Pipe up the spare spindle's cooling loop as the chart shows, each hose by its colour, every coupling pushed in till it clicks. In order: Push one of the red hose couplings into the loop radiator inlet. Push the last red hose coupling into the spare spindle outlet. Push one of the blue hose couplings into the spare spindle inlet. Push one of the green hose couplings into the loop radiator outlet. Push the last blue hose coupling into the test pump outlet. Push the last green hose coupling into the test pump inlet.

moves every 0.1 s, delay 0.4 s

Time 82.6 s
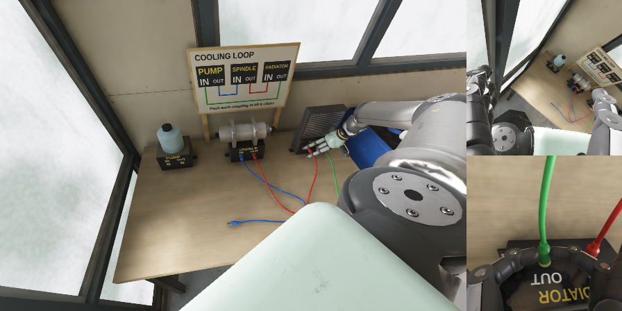C549 R618668409484595526405492471009t500486629i523602629m500513631r477603628e615556328 L439485225470561573570462561126t500576645i523426647m500426647r477426647e449504127 E464549

hold
R498497504
R498498502
hold
hold
hold
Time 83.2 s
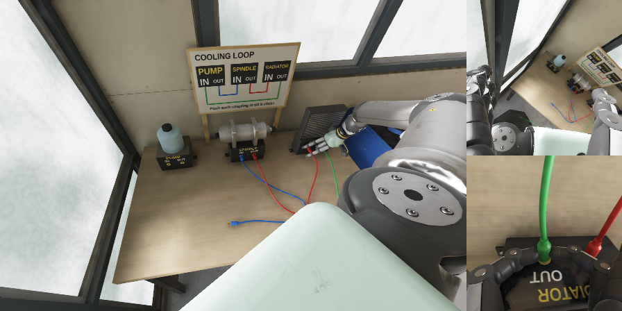C549 R618668409484595526405492471009t500485629i523602629m500512631r477603628e615556327 L439485225470562573570462561126t500576645i523426647m500426647r477426647e449504127 E464549

hold
R498498502t500507496m500487494r500501499
Rt500501500m500499500r500501500
Rt500499500m500501500
hold
R499499501500500500500t500498500r500501500
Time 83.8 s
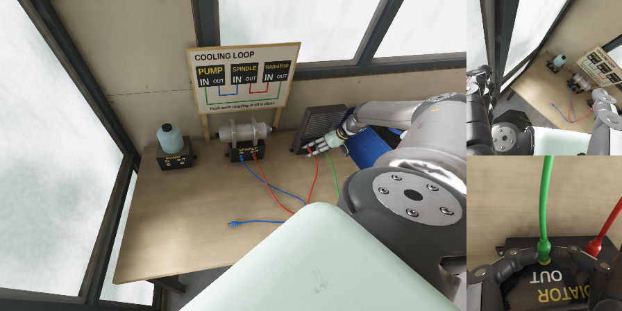C549 R618668409484595526405492471009t500485629i523602629m500512631r477603628e615556327 L439485225470562573570462561126t500576645i523426647m500426647r477426647e449504126 E464549

Rm500501500
Rt500494500m500505500
Rm500507499
Rr500499501
Rm500502500
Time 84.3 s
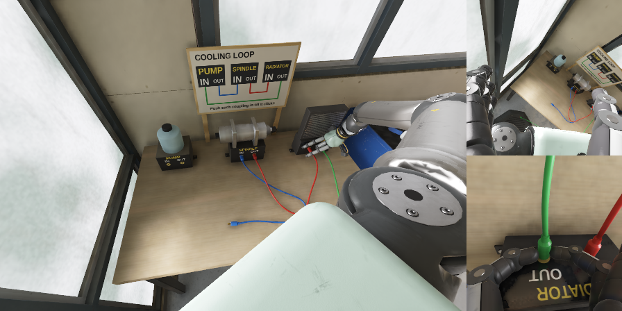C549 R618668409483595527405492471013t500484629i523602629m500514631r477604628e615556327 L439485225470562573570462561126t500576645i523426647m500426647r477426647e449504126 E464549

hold
Rm500499500
hold
hold
Rt500501500
